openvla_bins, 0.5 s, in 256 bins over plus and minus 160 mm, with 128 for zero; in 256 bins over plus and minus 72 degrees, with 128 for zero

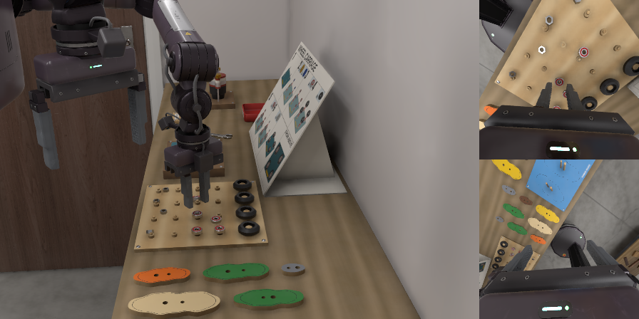R -181 -18 710, 2 92 39, -77 27 -59, 110. L -89 81 1147, 2 92 40, 79 -26 56, 28. Base. Camera 571, -2 -92 -39

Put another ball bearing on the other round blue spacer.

128 128 128 128 128 128 255 128 133 130 128 128 128 66 128 128 128
